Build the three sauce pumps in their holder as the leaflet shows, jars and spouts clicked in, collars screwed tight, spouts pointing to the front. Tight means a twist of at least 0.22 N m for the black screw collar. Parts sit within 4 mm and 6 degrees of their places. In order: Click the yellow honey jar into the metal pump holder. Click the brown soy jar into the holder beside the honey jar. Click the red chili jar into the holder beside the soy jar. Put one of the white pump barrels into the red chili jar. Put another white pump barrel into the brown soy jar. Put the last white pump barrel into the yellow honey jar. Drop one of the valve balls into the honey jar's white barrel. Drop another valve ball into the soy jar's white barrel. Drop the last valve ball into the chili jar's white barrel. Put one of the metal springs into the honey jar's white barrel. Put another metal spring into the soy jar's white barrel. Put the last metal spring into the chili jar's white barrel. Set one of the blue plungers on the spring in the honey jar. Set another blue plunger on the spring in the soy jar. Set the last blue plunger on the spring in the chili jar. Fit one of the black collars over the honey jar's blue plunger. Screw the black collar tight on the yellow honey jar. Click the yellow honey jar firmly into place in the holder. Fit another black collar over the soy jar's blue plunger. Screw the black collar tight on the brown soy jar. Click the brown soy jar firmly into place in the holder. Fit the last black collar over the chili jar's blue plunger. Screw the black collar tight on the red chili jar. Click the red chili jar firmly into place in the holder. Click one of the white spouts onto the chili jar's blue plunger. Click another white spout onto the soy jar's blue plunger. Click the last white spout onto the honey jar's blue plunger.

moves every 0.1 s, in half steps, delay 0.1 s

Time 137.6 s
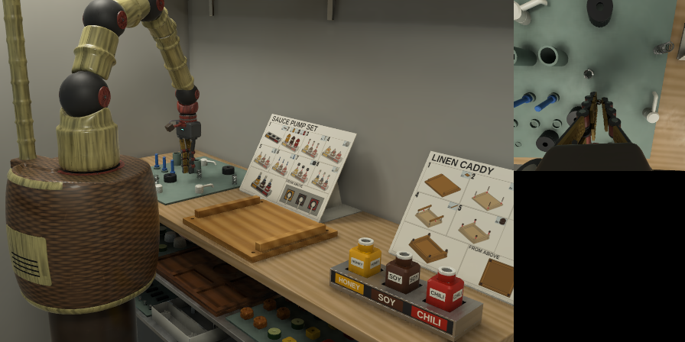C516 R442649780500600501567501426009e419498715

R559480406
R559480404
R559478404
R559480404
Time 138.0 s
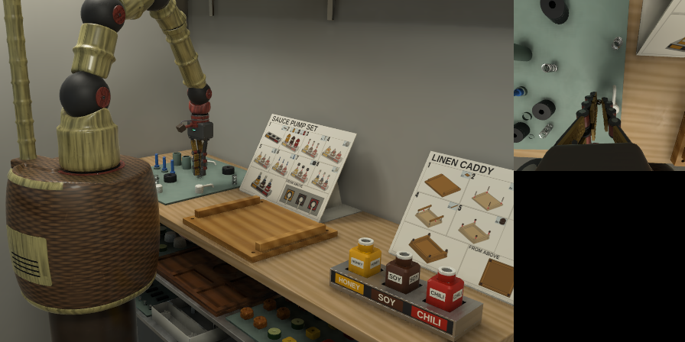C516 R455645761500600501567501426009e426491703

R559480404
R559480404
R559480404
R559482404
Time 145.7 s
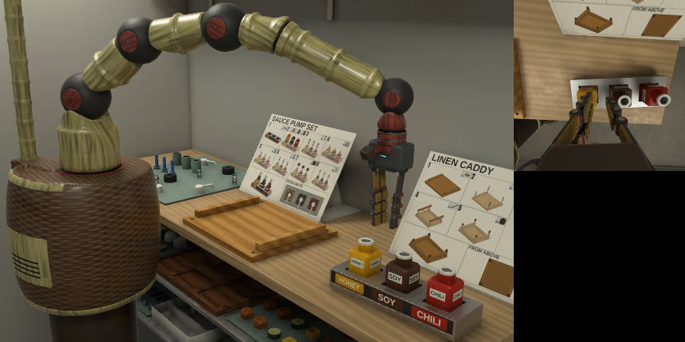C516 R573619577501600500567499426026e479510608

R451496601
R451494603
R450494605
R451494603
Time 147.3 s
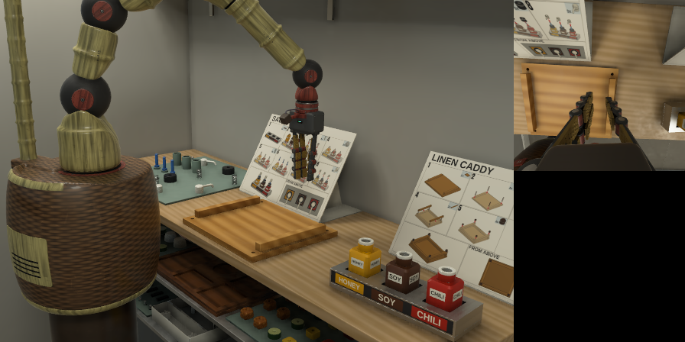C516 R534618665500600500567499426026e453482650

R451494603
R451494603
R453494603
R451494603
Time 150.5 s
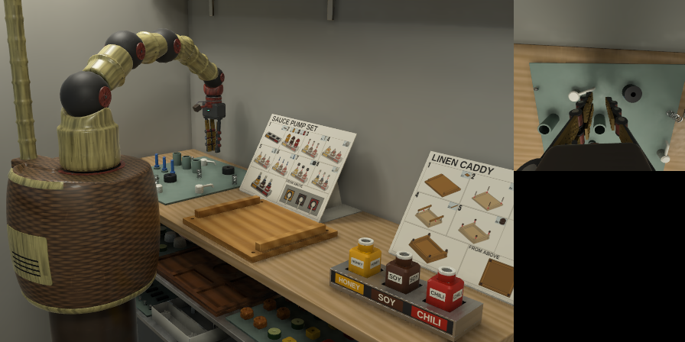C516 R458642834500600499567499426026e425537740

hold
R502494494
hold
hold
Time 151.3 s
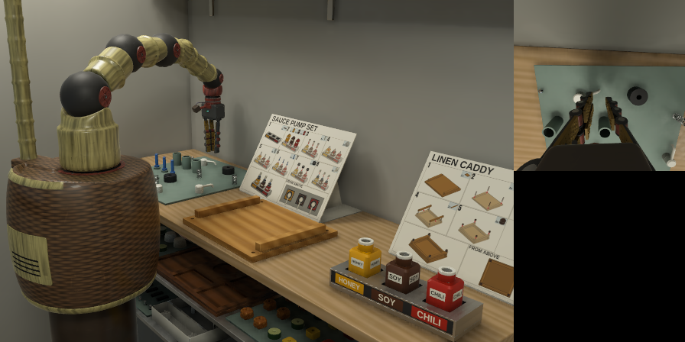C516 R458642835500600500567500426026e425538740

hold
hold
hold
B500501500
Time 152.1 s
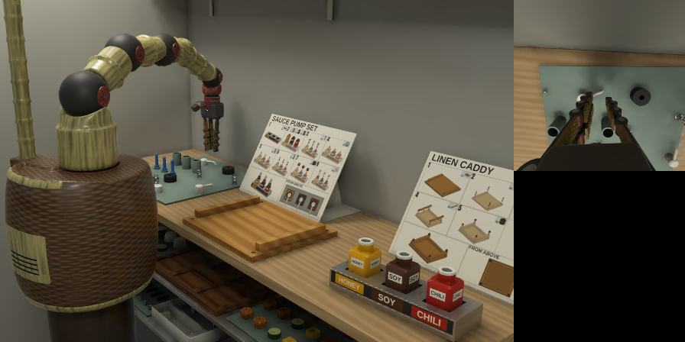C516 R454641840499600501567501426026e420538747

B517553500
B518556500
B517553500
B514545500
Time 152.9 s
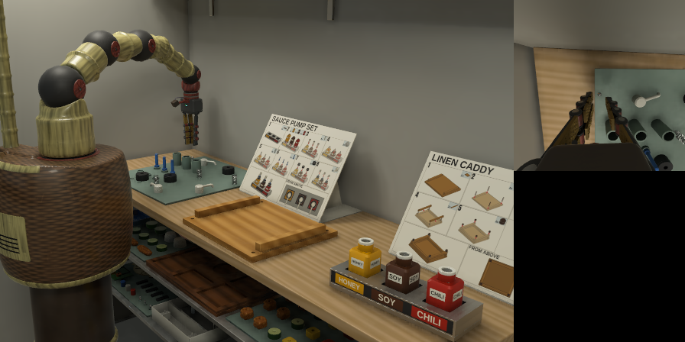C516 R433642868500600500567500426026e400536773

hold
hold
hold
hold
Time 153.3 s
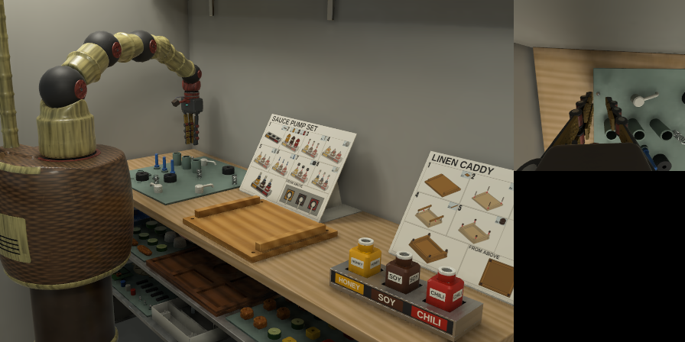C516 R433642868500600500567500426026e400538773

hold
hold
R501510492
R502526494
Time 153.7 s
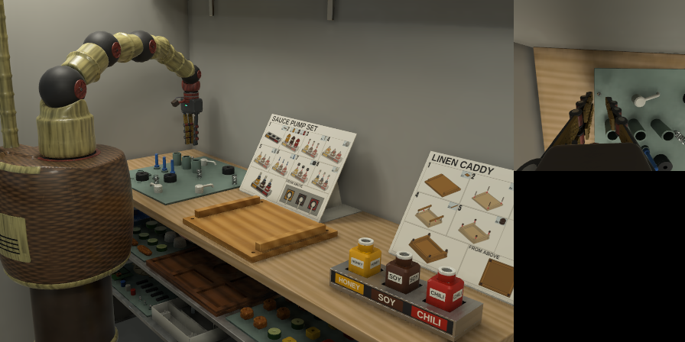C516 R433643868500600500567500426026e400538773

R502534494
R500526496
R500512496
hold
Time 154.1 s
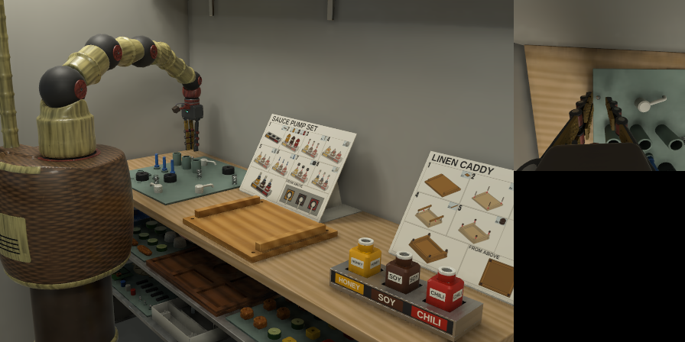C516 R433649868500600500567500426026e400542774

hold
hold
R496518494
R492538493
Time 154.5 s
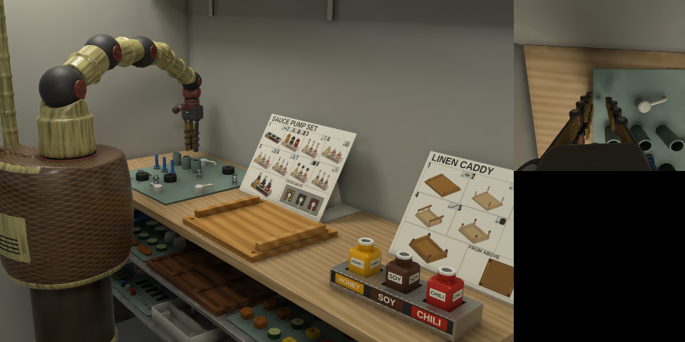C516 R433650867500600500567500426026e400543774

R494542494
R498524496
R500510494
hold
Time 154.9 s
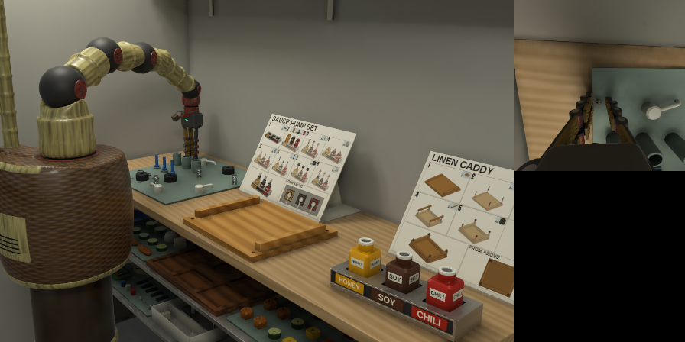C516 R433658867500600500567500426026e400547774

hold
hold
R498496496
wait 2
R498494496
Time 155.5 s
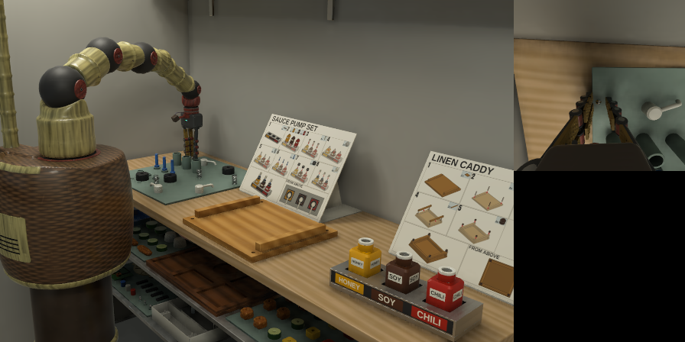C516 R433657867500600500567500426026e400547774

hold
hold
hold
R498496496500500500482
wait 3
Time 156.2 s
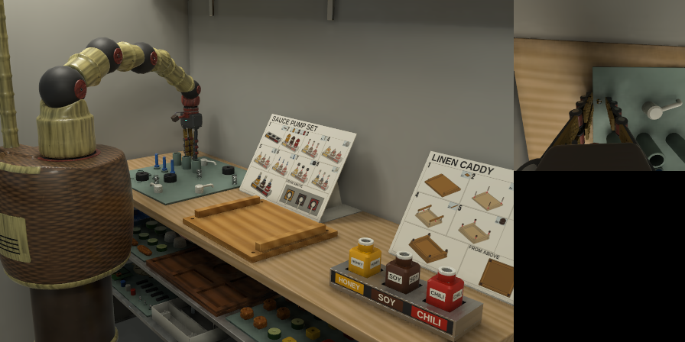C516 R432657867500600500567500426025e400547775

hold
hold
hold
hold
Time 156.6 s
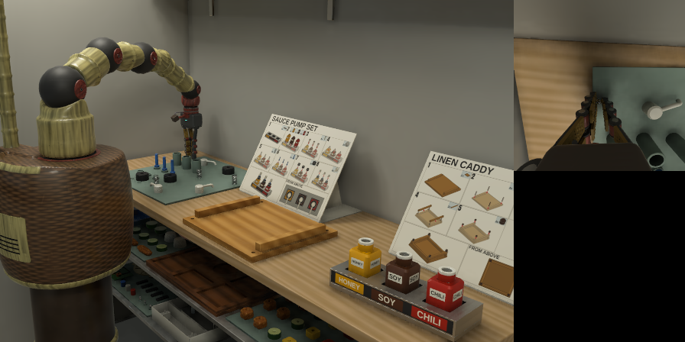C516 R432657867500600500567500426010e400547774

R500496496500500500497
hold
R501480492
R503456486
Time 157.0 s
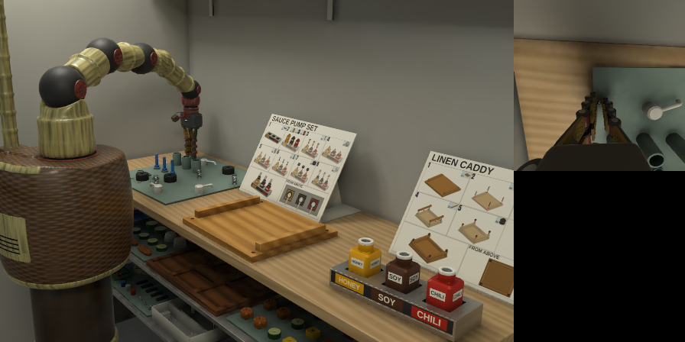C516 R432657867500600500567500426009e400547774

R514438467
R529440434
R539452407
R544460397
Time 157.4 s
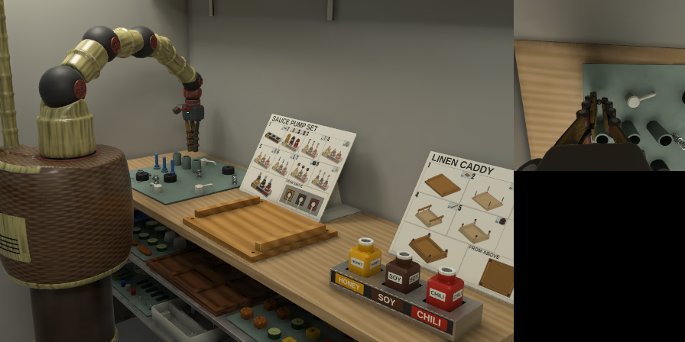C516 R438646855500600501567500426009e402528767

R545468397
R545470399
R545470399
R545470399
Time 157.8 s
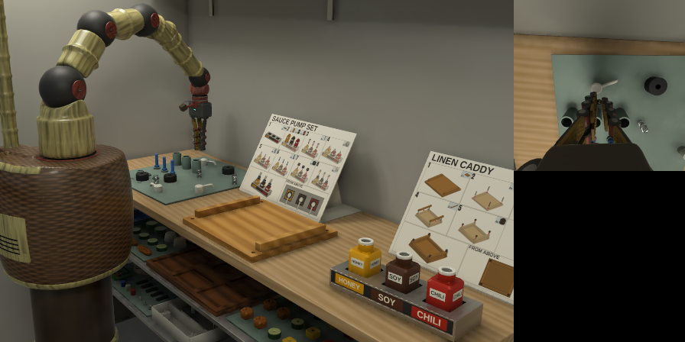C516 R447640834500600501567501426009e407512755

R544470397
R544468397
R545468397
R545472397
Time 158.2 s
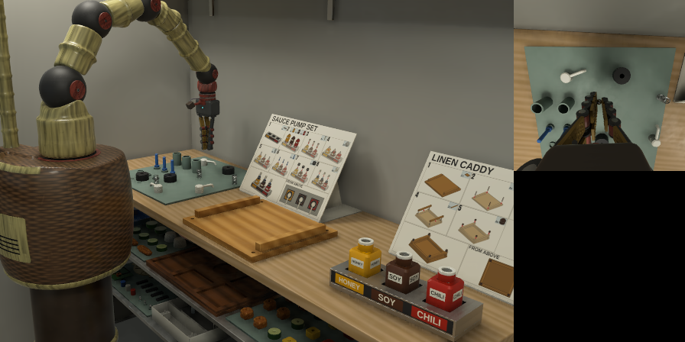C516 R457634813500600501567501426009e410500743

R545474399
R545478397
R547480397
R548484395
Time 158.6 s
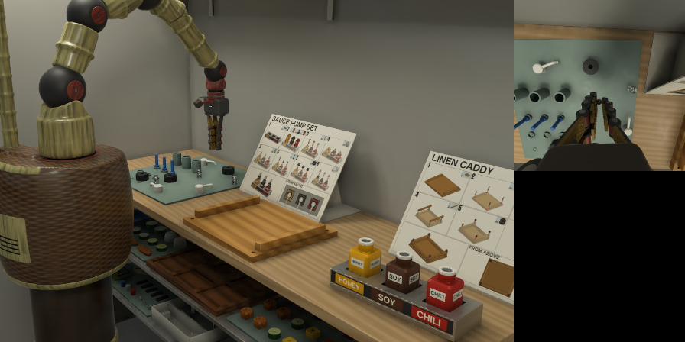C516 R466630792500600501567501426009e414492730

R546486395
R546488395
R545488397
R545490397
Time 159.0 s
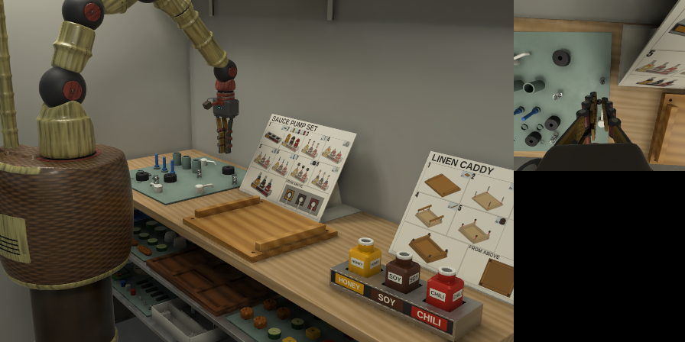C516 R476627770500600501567501426009e418487719

R545490397
R545490397
R545490397
R545488397
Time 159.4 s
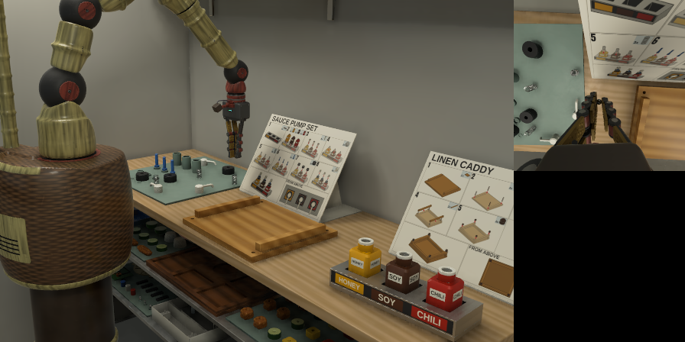C516 R486626748500600501567501426009e422484707

R544490397
R545488397
R545488397
R545488399
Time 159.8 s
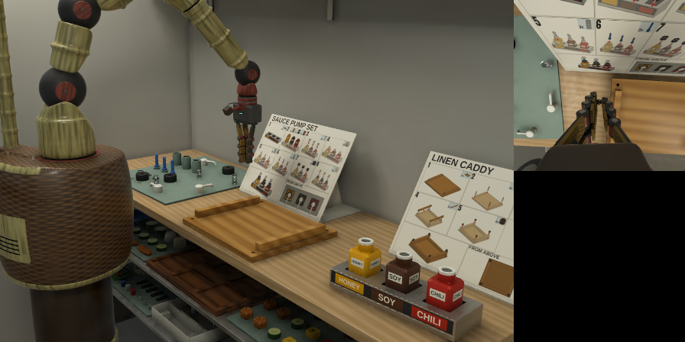C516 R496624726499600501567501426009e426483697

R543488399
R543488399
R543488399
R544490397
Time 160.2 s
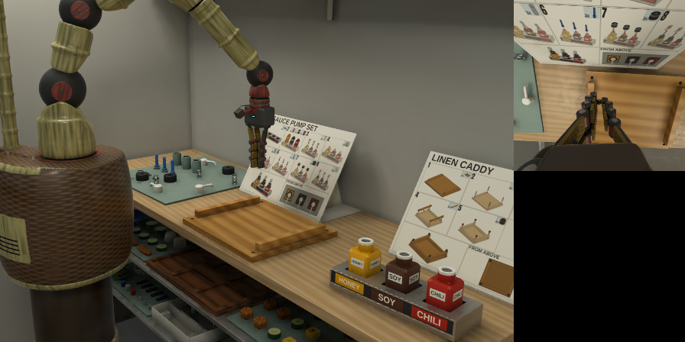C516 R506623705500600501567501426009e430483687

R544490397
R545490399
R545488399
R543488399
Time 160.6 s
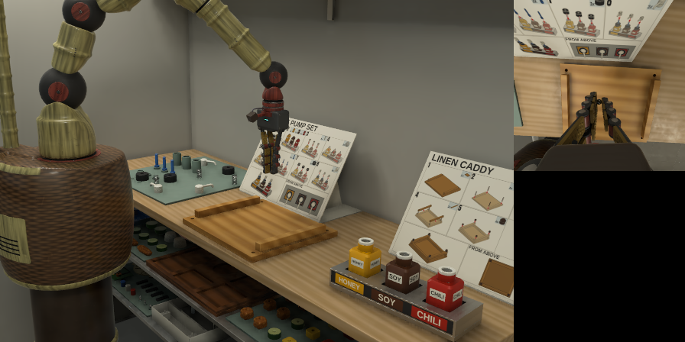C516 R516621683500600501567501426009e435485677

R544488397
R544488397
R543490399
R543490399
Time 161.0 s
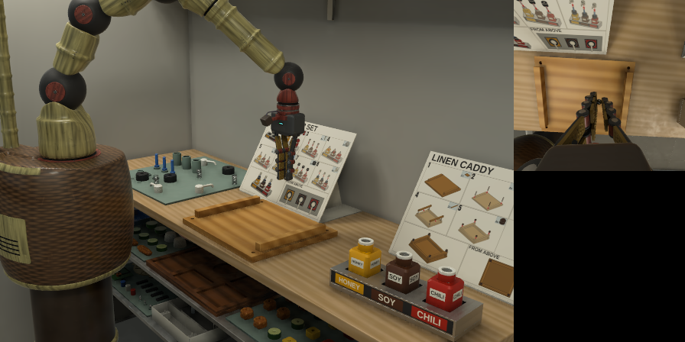C516 R525620661500600500567501426009e440489666

R543488399
R543488399
R543488399
R543490399
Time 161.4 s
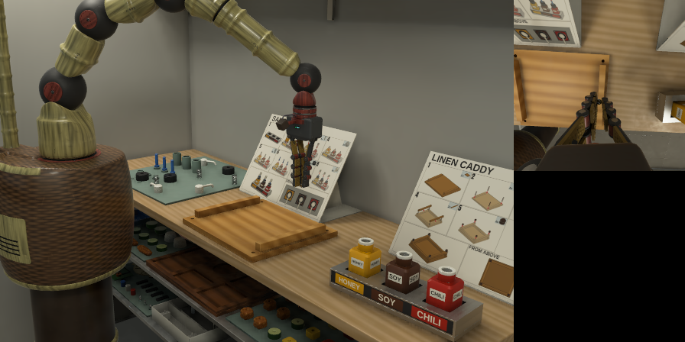C516 R535618639499600500567501426009e446495656

R543490399
R543490399
R542488397
R542488397500500498500
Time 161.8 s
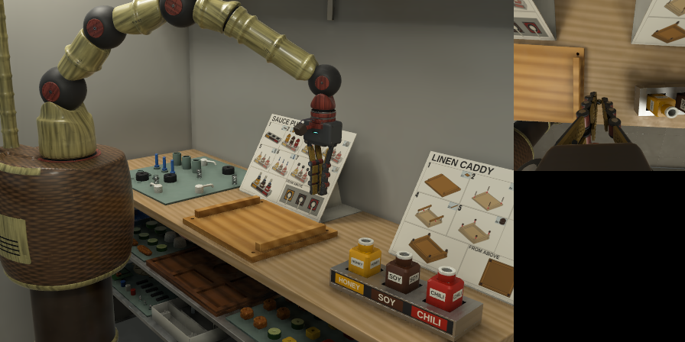C516 R545616618499600500567501426009e453505645

R541488399
R541490399
R539490411
R529492430
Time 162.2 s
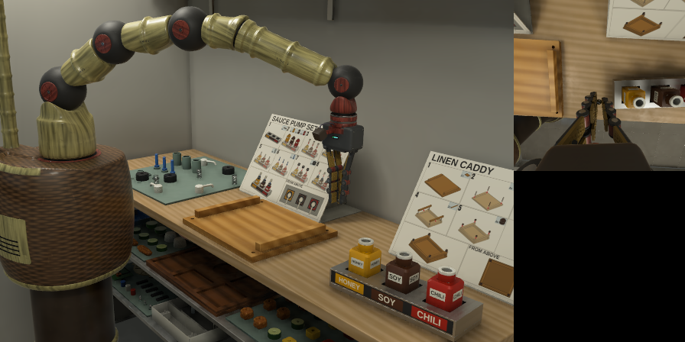C516 R555615596499600501567501426009e459521634

R517494457
R503494482
R498494498
hold
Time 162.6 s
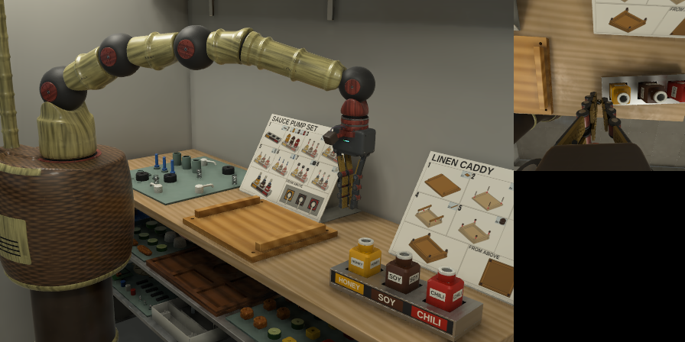C516 R557614591500600501567501426009e461527631

hold
B500499500
B499496500
B497491500
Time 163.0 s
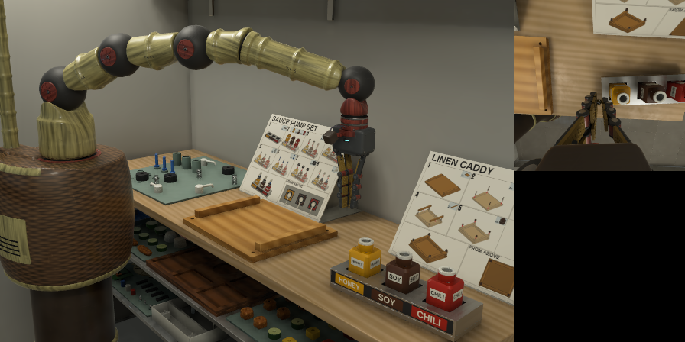C516 R558614590500600500567500426009e462528630

B495485500
B494480500
R496498498 B493476500
B492472500
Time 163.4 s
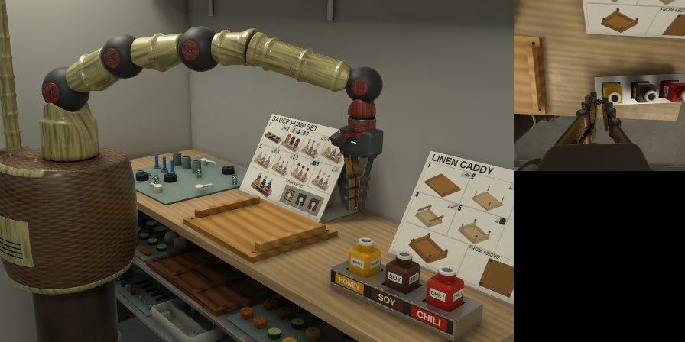C516 R563615583500600500567500426009e467528623

B490468500
B489465500
B489462500
B488460500
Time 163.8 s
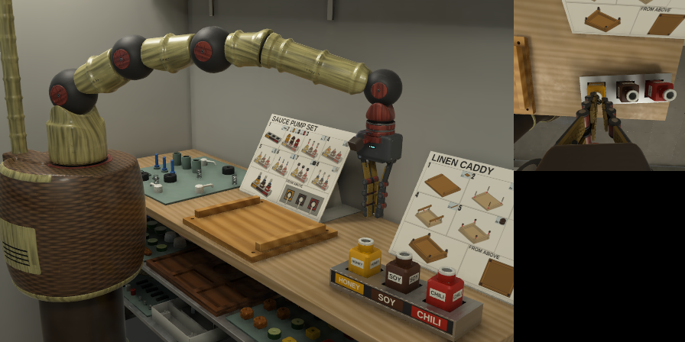C516 R572614572500600500567500426009e476528612

B488459500
B488459500
B488459500
B487459500
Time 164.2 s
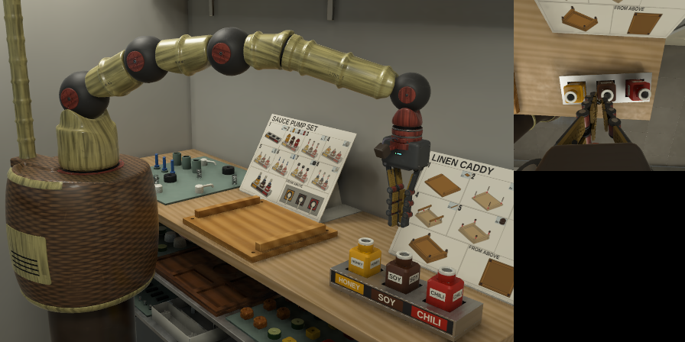C516 R583615558500600500567500426009e487527598

B488460500
B489463500
B490466500
B491469500
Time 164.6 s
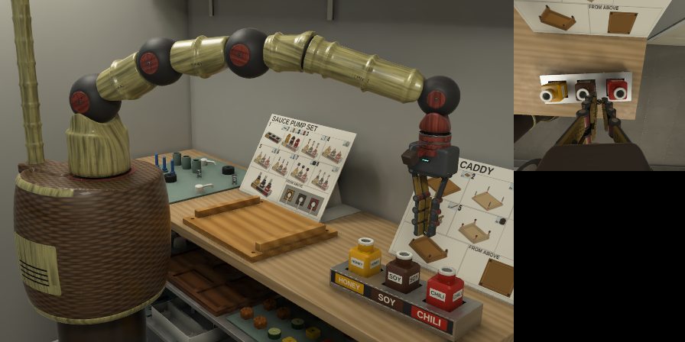C516 R594615544500600500567500426009e497527585

B492473500
B493477500
B494481500
B496486500
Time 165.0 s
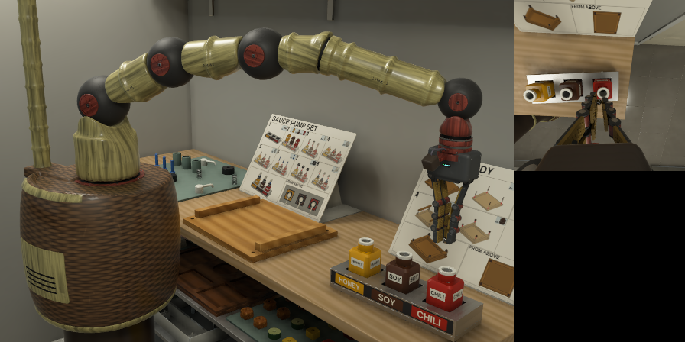C516 R600614536500600500567500426009e503527576

B498492500
hold
hold
hold
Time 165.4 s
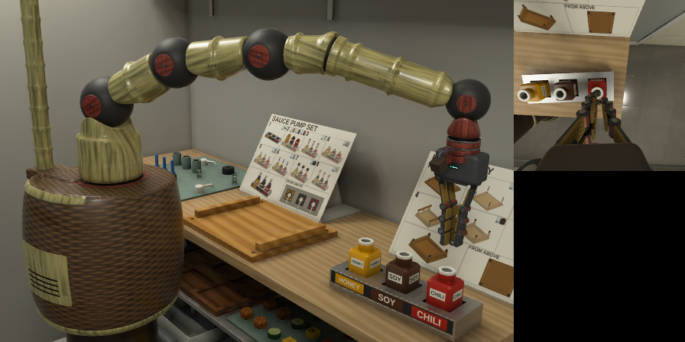C516 R601614535500600500567500426009e505526575

hold
hold
hold
hold
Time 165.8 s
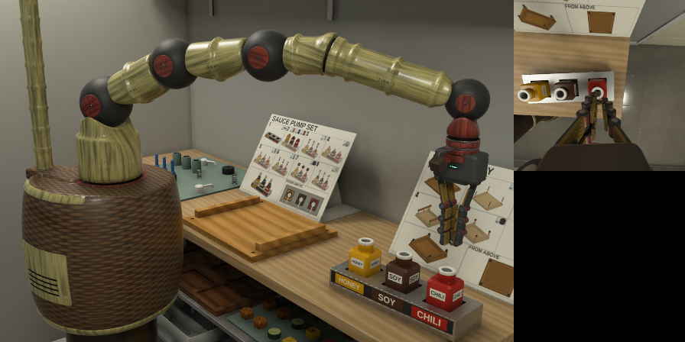C516 R601615534500600500567500426009e505528574

hold
R492518505
R489540507
R490552505
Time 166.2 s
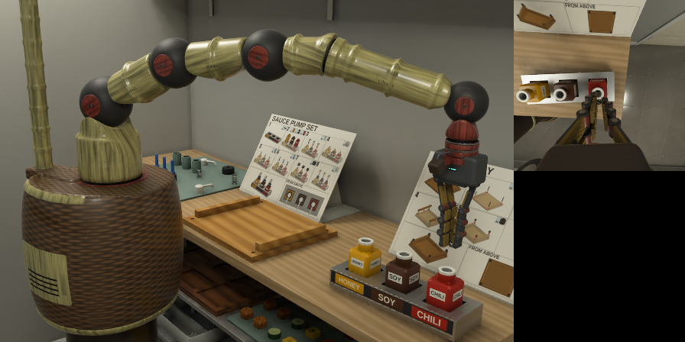C516 R601619535500600500567500426009e505528575

R496540502
R494522502
hold
R496492500
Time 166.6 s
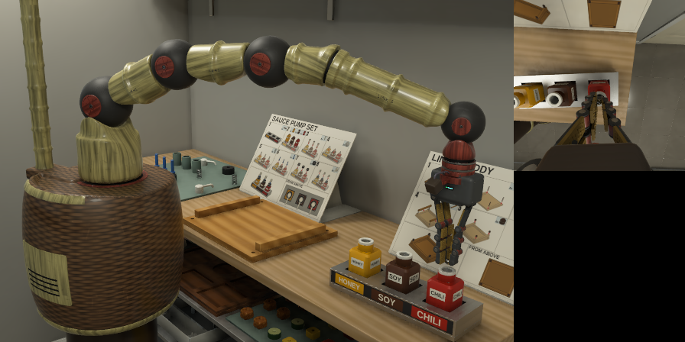C516 R601625536500600500567500426009e505530575

hold
R496500500
R496512500
R496522500
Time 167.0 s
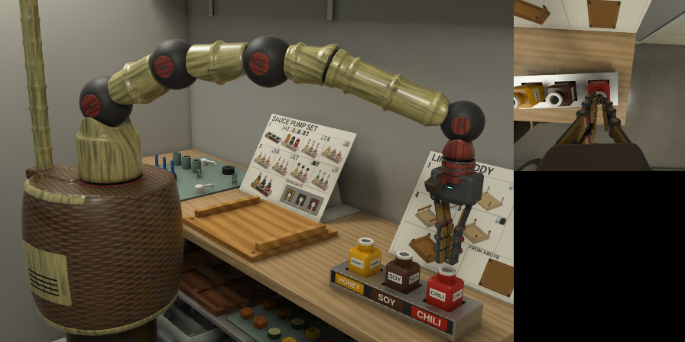C516 R601626536500600500567500426009e506531575

R496518500
hold
hold
hold
